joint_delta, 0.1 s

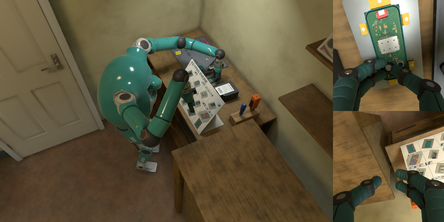R joints 103 79 -41 111 109 -113 -42, 391 -256 1236, 26 2 -97, -23 97 -4, 22, tips 0 -20 145, 12 19 146, -12 19 147. L joints 64 52 -45 71 -110 92 135, 560 319 855, 1 0 -100, -31 95 0, 6, tips 0 12 145, 12 -11 146, -12 -11 147. Torso joints 475. Base. Camera 379 -1019 2275, -9 57 -82, 99 11 -3

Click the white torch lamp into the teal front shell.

R499500500500500500500501t500500500i500499500m500500500 L502502501501502503500502t500501500i500499500m500499500 B500500500
